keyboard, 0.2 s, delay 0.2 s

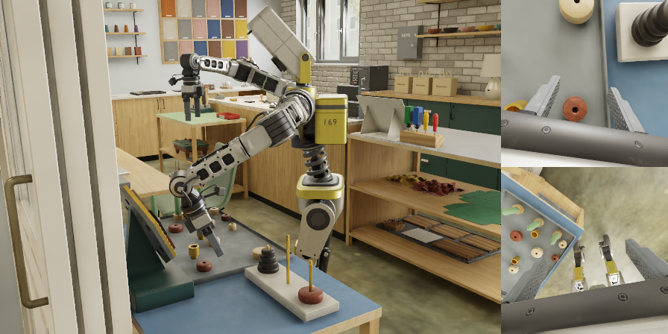R -230 235 1892, 0 100 0, 19 0 98, 110. L -107 524 1272, 41 91 10, 23 0 -97, 67. Base. Camera 1417, -1 23 97, 100 3 0

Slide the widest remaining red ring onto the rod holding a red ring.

L> a22 w42 q2
